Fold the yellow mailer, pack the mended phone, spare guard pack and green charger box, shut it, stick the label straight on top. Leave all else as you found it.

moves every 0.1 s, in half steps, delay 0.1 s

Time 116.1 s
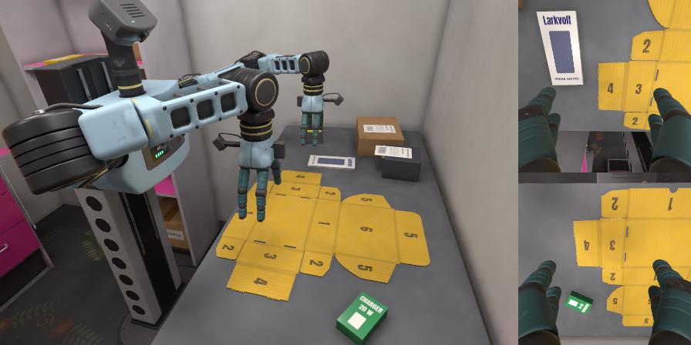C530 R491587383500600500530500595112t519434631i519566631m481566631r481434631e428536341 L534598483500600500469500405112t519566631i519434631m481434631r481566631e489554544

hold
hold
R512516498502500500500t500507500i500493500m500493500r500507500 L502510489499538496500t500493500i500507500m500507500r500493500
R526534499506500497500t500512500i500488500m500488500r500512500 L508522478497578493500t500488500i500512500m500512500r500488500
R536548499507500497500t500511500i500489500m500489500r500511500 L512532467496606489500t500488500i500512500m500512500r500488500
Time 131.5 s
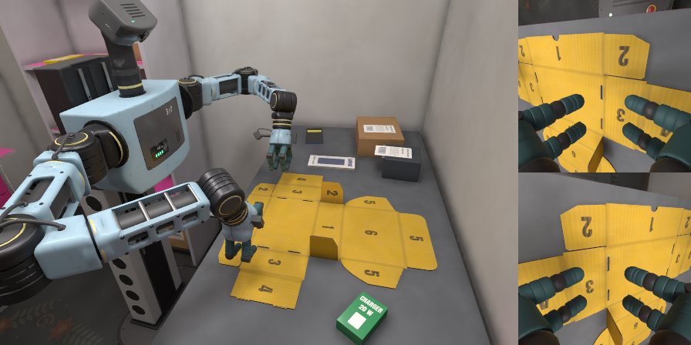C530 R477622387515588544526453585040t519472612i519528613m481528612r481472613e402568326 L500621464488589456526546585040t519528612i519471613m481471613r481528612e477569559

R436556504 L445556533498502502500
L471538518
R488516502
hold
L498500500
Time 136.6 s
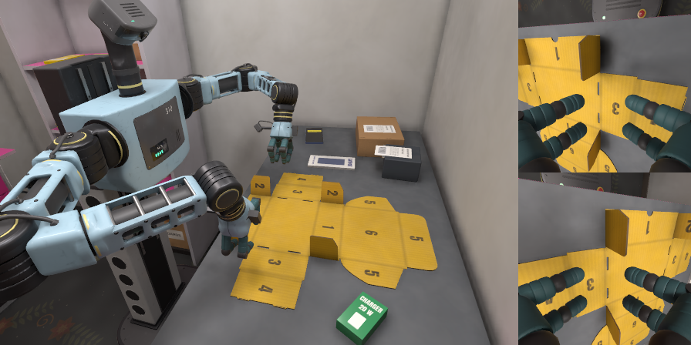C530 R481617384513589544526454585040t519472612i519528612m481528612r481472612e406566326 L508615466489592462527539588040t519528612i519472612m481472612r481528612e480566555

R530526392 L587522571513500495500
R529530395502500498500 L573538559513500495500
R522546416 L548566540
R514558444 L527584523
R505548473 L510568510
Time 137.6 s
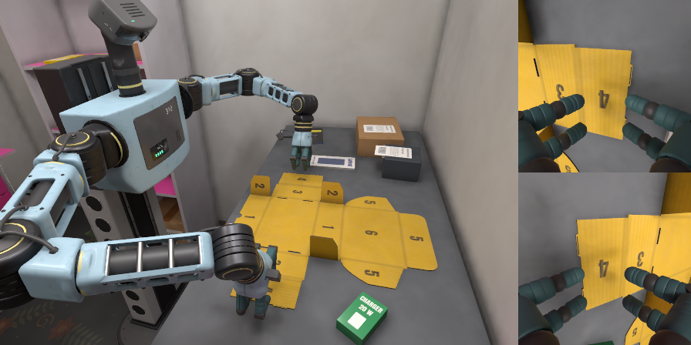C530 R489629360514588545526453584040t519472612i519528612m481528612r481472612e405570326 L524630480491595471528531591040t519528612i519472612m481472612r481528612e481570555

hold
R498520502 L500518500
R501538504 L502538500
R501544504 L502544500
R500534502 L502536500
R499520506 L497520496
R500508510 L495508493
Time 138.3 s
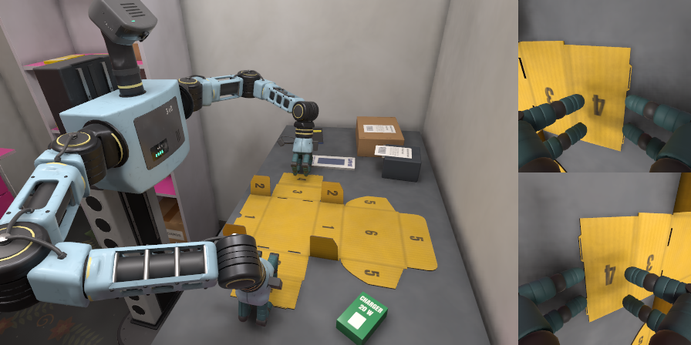C530 R489635361514588545526453584040t519472612i519528612m481528612r481472612e407572326 L525636479491595471528531591040t519528612i519472612m481472612r481528612e481572554

R502502512 L494500491
R502500512 L496500491
R502494510t500499501 L497494493
R502488508r500499501 L497488494
R502482508 L497482494
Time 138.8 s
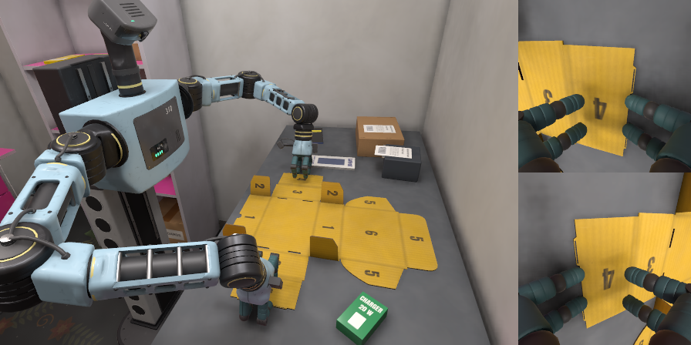C530 R489636362514588545526453585040t519472612i519528612m481528612r481472612e407572327 L524637478491595471528531591040t519528612i519472612m481472612r481528612e482572553

R502476508 L497476494
R500470510 L497468493494500501500t500499499e502488500
R501466514e504486499 L494464489490500502500e500484502
R504462520r500501499 L493458483486500503500e498490502
R507458527 L492456477485500505500e498494502
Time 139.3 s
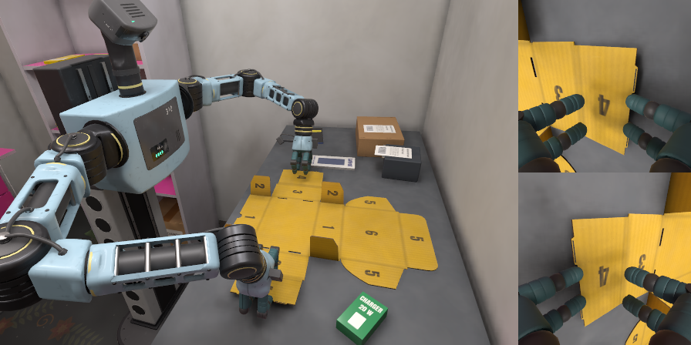C530 R490631363514589544526453585041t519470613i519528612m481528612r481471613e407570326 L524631477491594468527533590041t519529613i519472612m481472612r481529613e481570554

R509458535t500502498 L488454468485500505500r500498499e505496495
R513460544r500502498 L486456460485500505500t500498499e505496495
R515464554 L482460450485500505500t500498499r500498499e510496490
R518472560 L481468443485500505500t500499499r500499499
R518482562 L480480441487500505500
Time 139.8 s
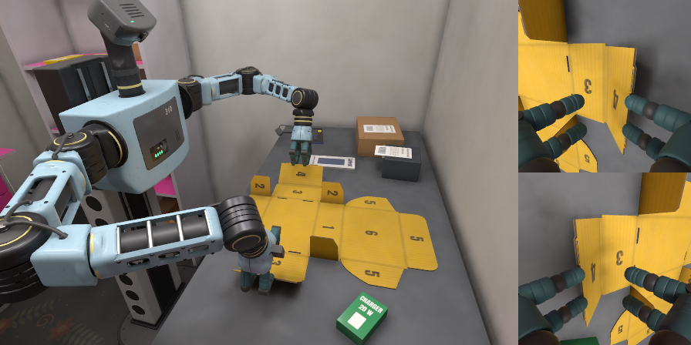C530 R491622369514589544526454585039t519473611i519528612m481528612r481473611e410567327 L522622472488591460526542587040t519528612i519472612m481472612r481528612e482569554

R518492562r500498501 L480490439
R518502562t500498502r500498502 L480500441t500501501r500501501
R518510560t500497503r500497503 L481508443t500502502r500502502
R517520556r500496503 L481518445
R516528552t500495503r500495503 L482526449t500503503r500503503
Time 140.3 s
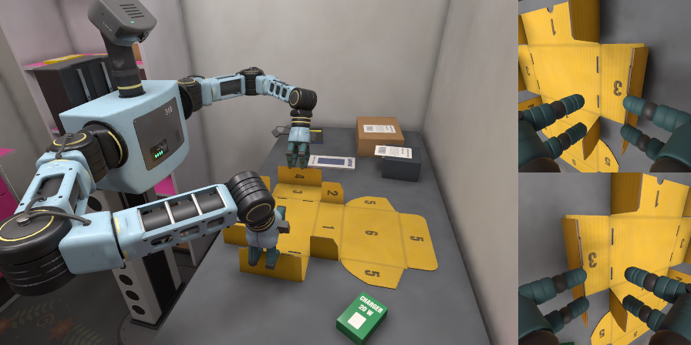C530 R496619383514589544526454585037t519475610i519528612m481528612r481475610e418567329 L518619458487589456526546585037t519526611i519472612m481472612r481526610e487569547

R513536546t500494504r500494504 L483536454t500504503r500504503
R512542540r500493504 L486542458t500505503r500505503
R508548533t500493504 L487548466t500506503r500506503
R508540531 L490540471t500506502r500506502
R501502518 L491504487
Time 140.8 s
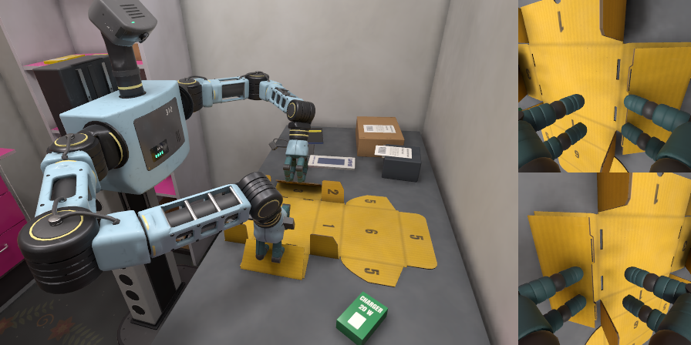C530 R498627391513588545526453585042t519470614i519528612m481528612r481470614e424570331 L516627448486588456526547585040t519528613i519472612m481472612r481528613e491572542

R496458499t500499500r500499500 L499460506r500503501e499482504
R484416460r500502498 L510418543t500502500r500500499e485466527
R477400435498500500500t500500499 L514400573502500498500t500501500r500499499
R489432476485500505500 L476428566513500495500
R512474542469500510500t500501498 L430468538527500493500t500499499r500499499
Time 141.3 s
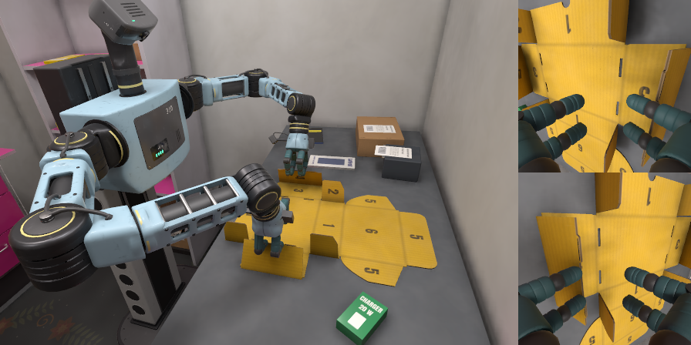C530 R497616386514589544526454585042t519470614i519528612m481528612r481471613e420565330 L517615455487589456526546585042t519530614i519472612m481472612r481529613e487567548

R530512594458500514500t500502498 L397502514539500488500
R536534611454500515500t500501499 L385516504542502488500t500498499
R530554604456500513500 L382522500544502487500t500499499e530478455
R524570593461500510500e608500597 L382528498542500488500
R521590579467500508500e592512598 L393548496540500488500
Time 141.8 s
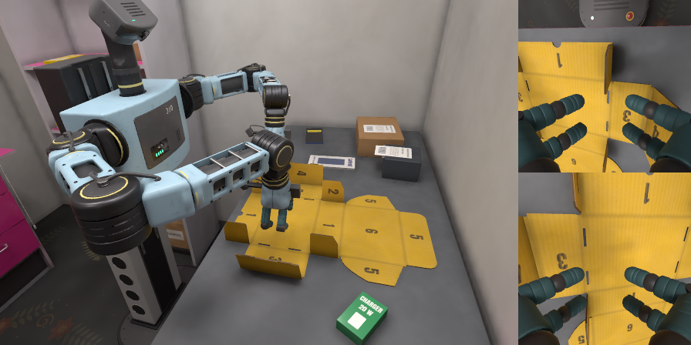C530 R502621404504599516529483594040t519472612i519528612m481528612r481472612e445562346 L496616458495598481529519594040t519528613i519472612m481472612r481528612e490563543

R519596566471500508500 L414562496533500490500
R513574544480500504500 L444552497521500494500
L471530499
hold
R496502501
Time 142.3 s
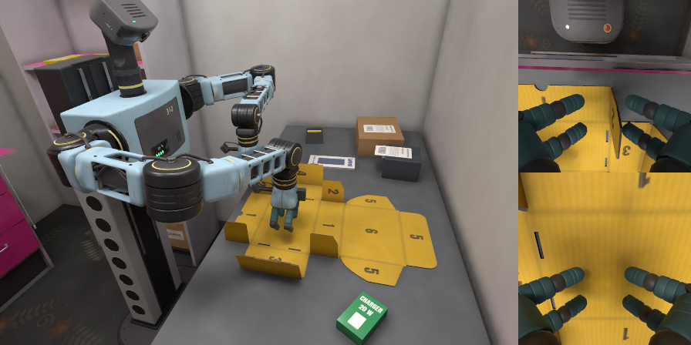C530 R506635414500600500529500596040t519472612i519528612m481528612r481472612e455565359 L482626458500600500529500596040t519528612i519472612m481472612r481528612e496564533

hold
hold
hold
hold
R498500498 L500500498
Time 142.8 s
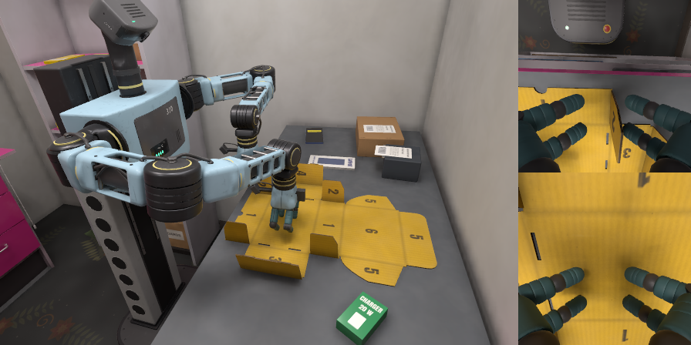C530 R505636414500600500529500596040t519472612i519528612m481528612r481472612e455565359 L482626458500600500529500596040t519528612i519472612m481472612r481528612e496564533

hold
hold
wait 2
R502516508500502500500 L502510510500502500500
R505530515 L505520517
R503536516 L505522517
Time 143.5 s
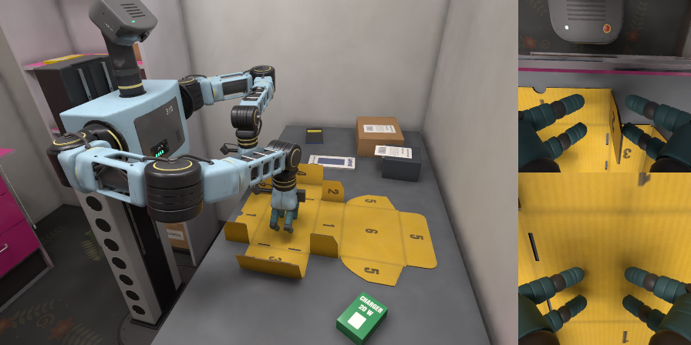C530 R506637415500600500530500596040t519472612i519528612m481528612r481472612e455565359 L482627458500600500529500596040t519528612i519472612m481472612r481528612e496564533

R502530510 L502514510
hold
R498524502m500501501
Rr500499501 L502502500
Ri500502502
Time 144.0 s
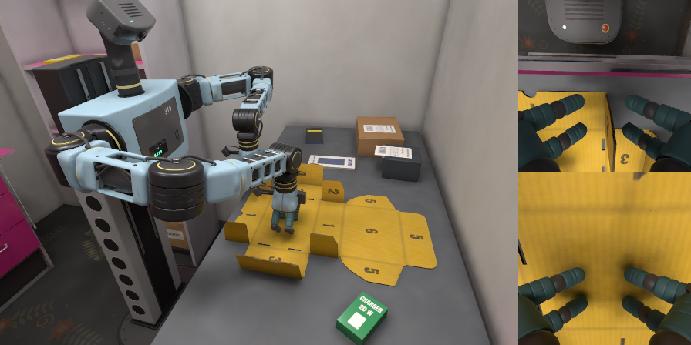C530 R506639416500600500530500595038t519473611i519527611m481527611r481473612e456567361 L483629460500600500530500595040t519528612i519472612m481472612r481528612e495566535

Rt500498502m500502502
Rr500498502
R498524502i500503502
Ri500503503m500503502
L504500501
Rt500497503m500503503
Ri500504503
Rm500504503r500497503
hold
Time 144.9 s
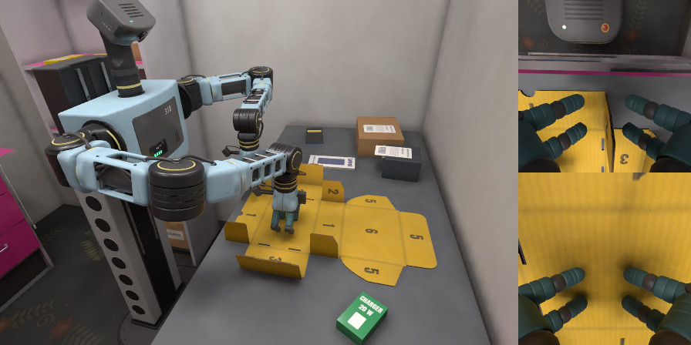C530 R506639416500600500530500595038t519472612i519527612m481527612r481472612e456567361 L483630460500600500530500596040t519528612i519472612m481472612r481528612e495566535

hold
Rt500497503i500505504m500505503 Lm500506504r500494504
Ri500506504
Lm500509501r500490500
Rt500497503m500506503 Lm500514493r500485493
Ri500507504 Lm500514493r500486493
Lm500514492r500486492
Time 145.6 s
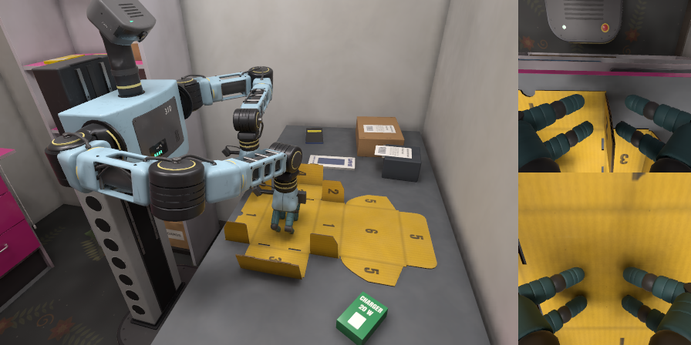C530 R506639416500600500530500595038t519472612i519526612m481527612r481472612e456567361 L483630460500600500530500596040t519528612i519472612m481482613r481518613e495566535

Ri500508504 Lm500512492r500488491
Rm500507503 Lm500511492r500489492
Ri500509504r500497503 Lm500511490r500489490
Rt500496503 Lm500511490r500489490
hold
Ri500510504m500507503
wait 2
L509492496
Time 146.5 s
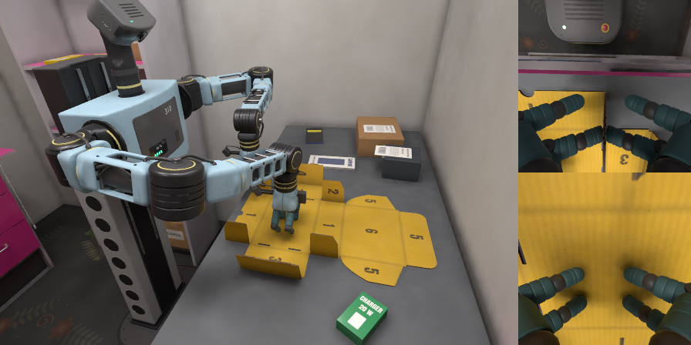C530 R506639416500600500530500595039t519472612i519527612m481528612r481472612e456567361 L483630460500600500530500596040t519528612i519472612m481493607r481507607e495566535

L519484494
Ri500510503m500507503 L533480490
L540480486
Rt500496503i500510503 L548484485
Ri500510503 L554488483
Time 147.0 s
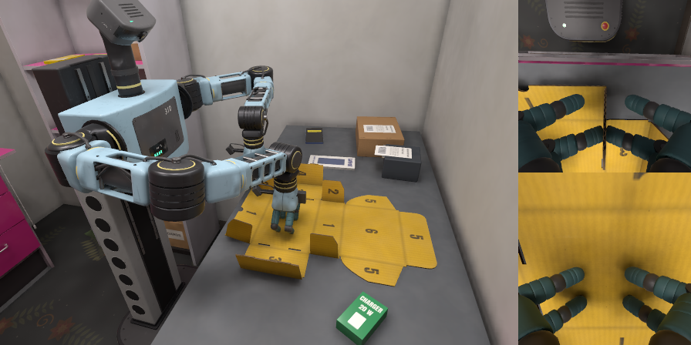C530 R506639416500600500530500595040t519472612i519528612m481528612r481472613e456567361 L488627459500600500530500595040t519528612i519472612m481493607r481507607e495565534

Ri500510503 L557496481
Ri500510504 L559504480
L557514481
L556520483
L550528484
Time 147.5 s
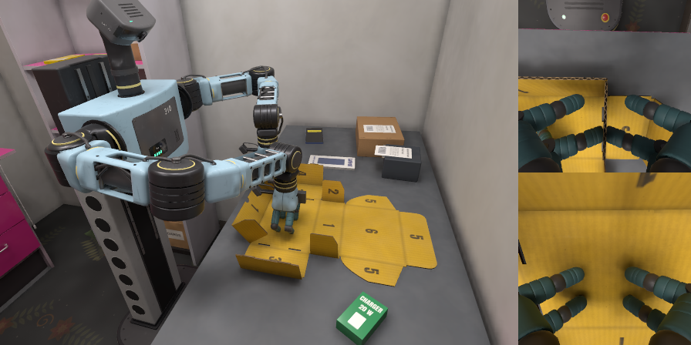C530 R506639416501600500530500595040t519472612i519528612m481528613r481472613e456567361 L498626456500600500530500595040t519528612i519472612m481494606r481507606e496565531

Rr500497502 L544532485
L537532489
Rm500506503 L529528492
L518520497
hold
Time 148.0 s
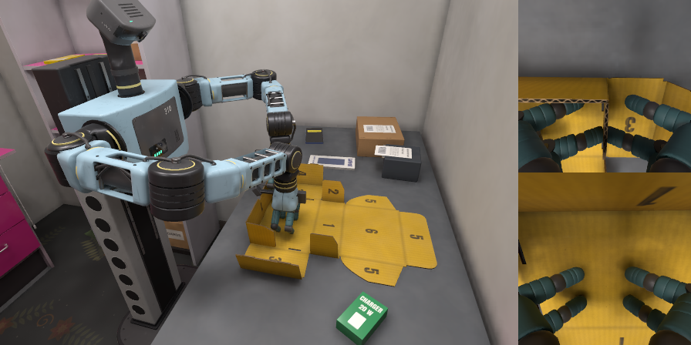C530 R506639416500600500530500595040t519472612i519528613m481528613r481472613e456567361 L507632453500600500530500595040t519528612i519472612m481494606r481507606e497568528

L506506497
hold
hold
hold
Lm500506496r500494496
Lm500499500r500499500
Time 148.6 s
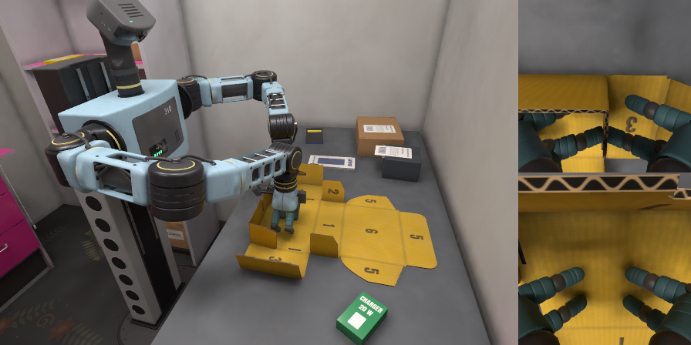C530 R506639416500600500530500595040t519472612i519528613m481528613r481472613e456567361 L507633453500600500530500596040t519528612i519472612m481493606r481507606e497568528

Lt500503502i500497502m500498500r500502500
L506502499t500507505i500493505m500496500r500504500
Ri500509503 L521490494t500509507i500491507m500487501r500514501
Rm500506502 L539476488t500502502i500497502m500478505r500522505e507484482
L557470481t500494495i500505496m500483505r500517505
L569474478m500490504r500510504
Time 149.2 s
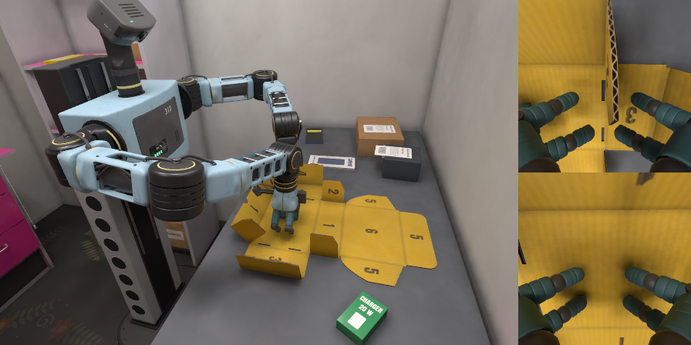C530 R506639416500600500530500595040t519472612i519528613m481528613r481472613e456567361 L513630451500600500530500596050t519533616i519467617m481475610r481525610e498566525

L579486475i500505496m500497502r500503502
L586496473
Rm500505502 L590502470
L592506470
L592506470e507502431
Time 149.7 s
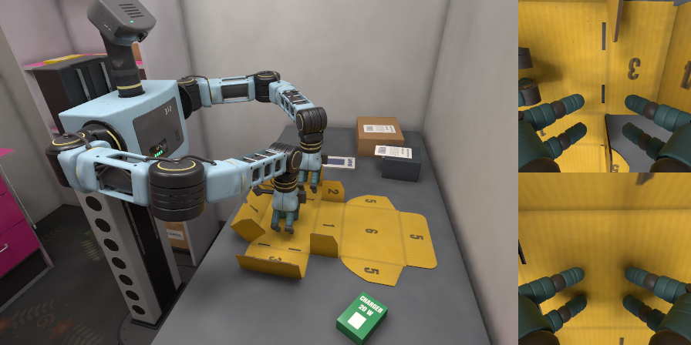C530 R506639416500600500530500595040t519472612i519528612m481528613r481472613e456567361 L531628445499600500530500595040t519528612i519472613m481472612r481528612e500567515

L588506471
L563504480
hold
hold
hold
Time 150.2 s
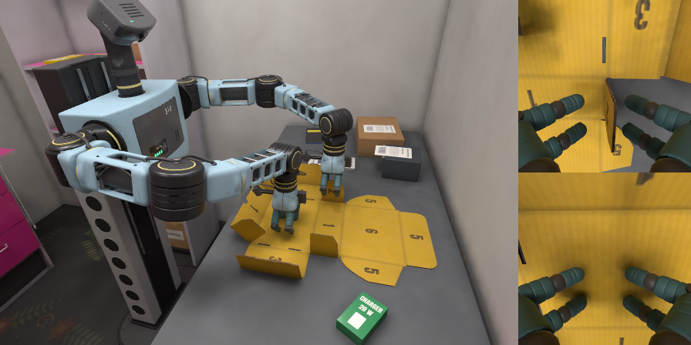C530 R506639416500600500530500595040t519472612i519528612m481528613r481472613e456567361 L542629441500600500530500595040t519528612i519472613m481472612r481528612e501567505

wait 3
L502502500
hold
hold
L502502500
Rr500498501
hold
hold
Lt500492508i500506504m500506504r500494504
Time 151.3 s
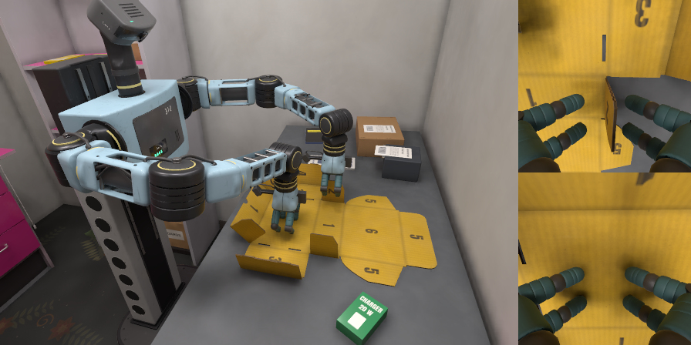C530 R506639416500600500530500595040t519472612i519528612m481528613r481472612e456567361 L542629441500600500530500596040t519528612i519472613m481472612r481528612e501567505

hold
Lt500491508i500506504m500510500r500490500
Lt500495507i500506503m500515493r500485493
Lt500501508i500507504m500514493r500486493
Lt500505508i500507504m500514492r500486492
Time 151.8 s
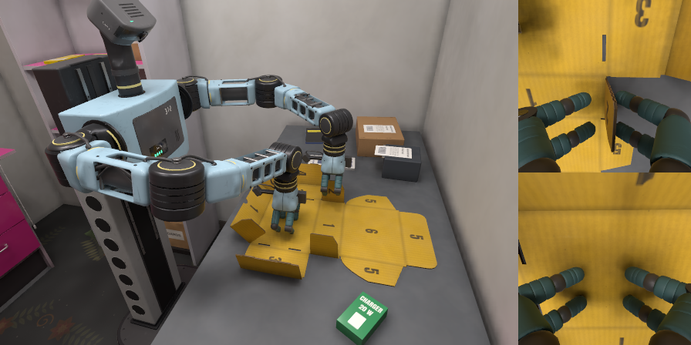C530 R506639416500600500530500595040t519472612i519528612m481528613r481472612e456567361 L542629441500600500530500596024t519519624i519479618m481485612r481515612e501567505

Lt500508506i500507503m500512492r500488492
Li500507503m500511492r500489492
Li500504503m500511490r500489490
Li500500503m500511489
Li500497504m500511490r500489490
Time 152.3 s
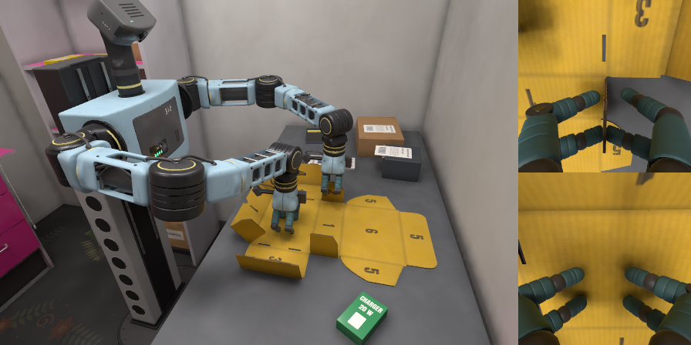C530 R506639416500600500530500595040t519472612i519528612m481528613r481472612e456567361 L542629441500600500530500596023t519527631i519488623m481493607r481507607e501567505

Li500496504
Rm500504502 Li500496504
Li500495504
hold
hold
L500498500
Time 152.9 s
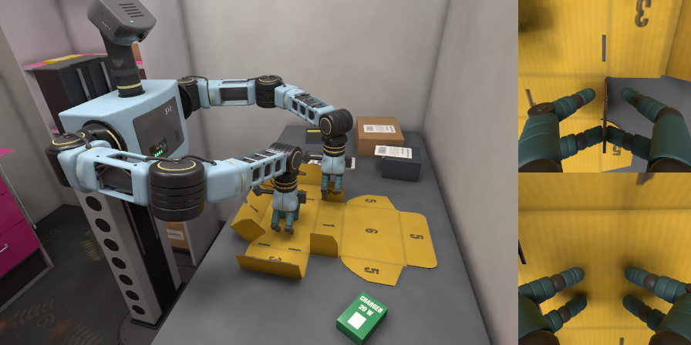C530 R506639416500600500530500595040t519472612i519528612m481528613r481472612e456567361 L542629441500600500530500596030t519527631i519480629m481494607r481507607e501567505

hold
Ri500508504
Ri500508503
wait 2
L492490502
L481482506
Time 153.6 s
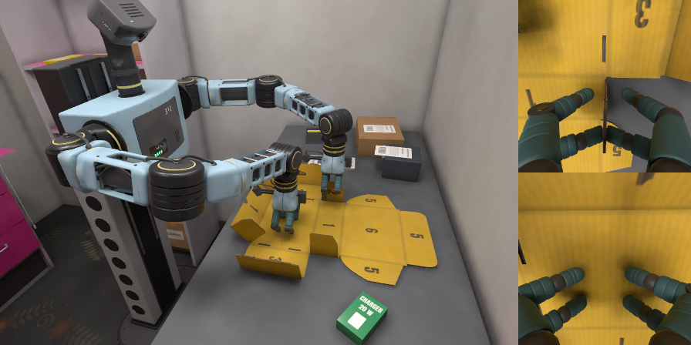C530 R506639416500600500530500595040t519472612i519528612m481528613r481472612e456567361 L542629441500600500530500596031t519527631i519480630m481494607r481507607e501567506

L467476510
L458476512
L450480516
L445484519
L441492520
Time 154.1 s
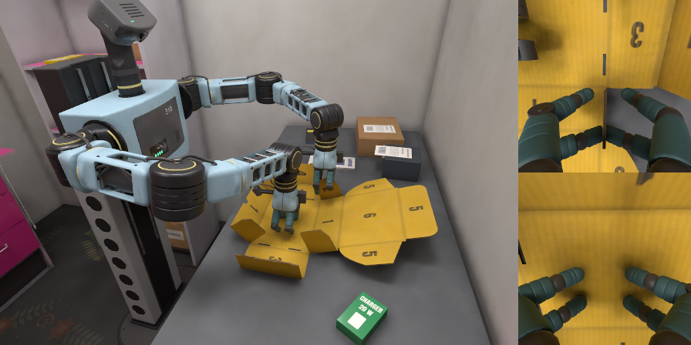C530 R506639416500600500530500595040t519472612i519528612m481528613r481472612e456567361 L535625444501600500530500596031t519527631i519480630m481494607r481507607e501565513

L439500520e495494538
Rm500504501 L438510518e495498536
L440518518e494498532
L446524517e495508527
L454528515e496510521
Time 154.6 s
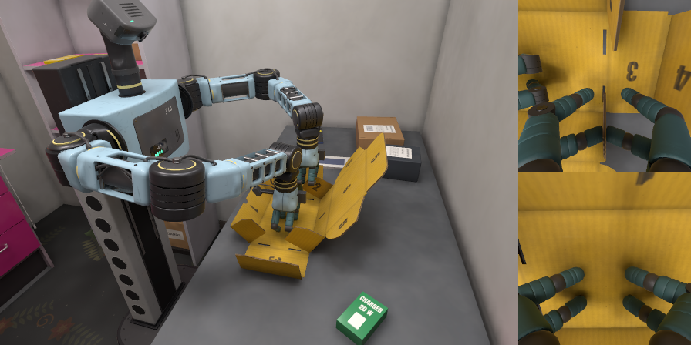C530 R506639416500600500530500595040t519472612i519528612m481528612r481472612e456567361 L524625447501600499529500596031t519527631i519480630m481494607r481507607e500564520

L463528511
L471524510
L481516506
hold
hold
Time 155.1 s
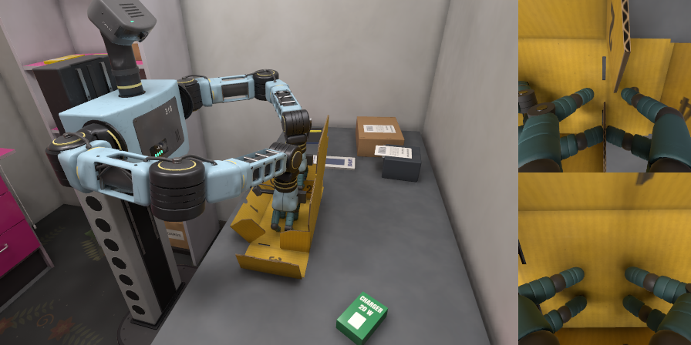C530 R506639416500600500530500595040t519472612i519528612m481528612r481472612e456567361 L517630450501600500529500596031t519527631i519480630m481494607r481507607e499566523

hold
R498482500 L496502501
R498436498
R493396497m500502501r500499501
R482380491t500502498i500499498m500500499r500501499 L496500501
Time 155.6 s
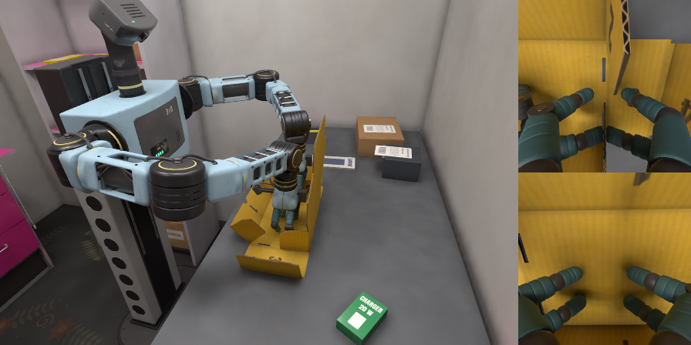C530 R506636416500600500530500595046t519469615i519531615m481529613r481471613e456565361 L516630450500600500529500596031t519527631i519480630m481494606r481507606e499566524

R453404477i500497497m500499499
R427434457t500503498i500497497
R403458441
R392476435
R399496440
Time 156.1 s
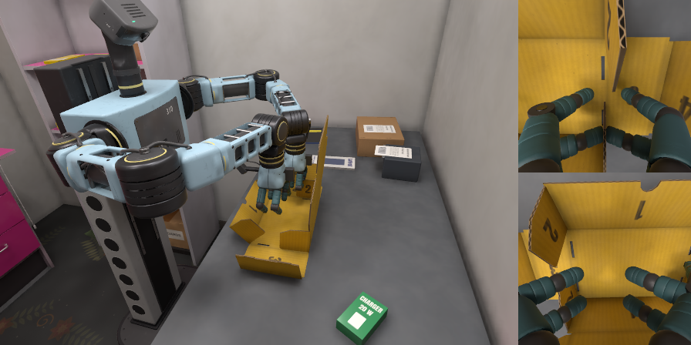C530 R496617410501600500530499595041t519472613i519528613m481529613r481472612e448556350 L516630450500600499530500596031t519527631i519480630m481494606r481507606e499566524

R416520453
R447554469
R473578485e487528486
R489566496
R496538501
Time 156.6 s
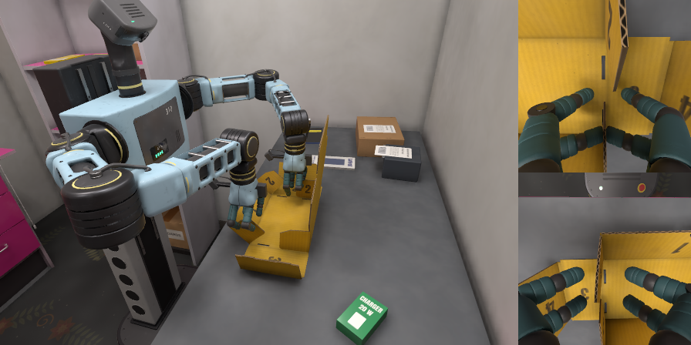C530 R481623401501600500530499595040t519472613i519528612m481528613r481472612e437559339 L516630450501600500529500596031t519527631i519480630m481494606r481507606e499566524

hold
hold
hold
hold
Rm500494504r500506504
hold
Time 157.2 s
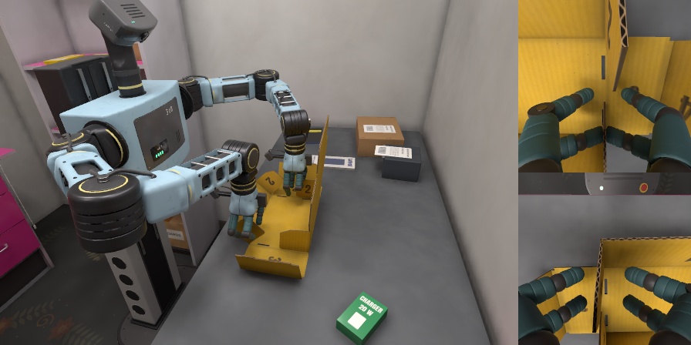C530 R481628401500600500530500595040t519472613i519528612m481528613r481472612e437560339 L516630450501600500530500596031t519527631i519480630m481494606r481507606e499566524

Rm500490500r500510500
Rm500485493r500515493
Rm500485493r500514493
Rm500486492r500514492
Rm500488491r500512491
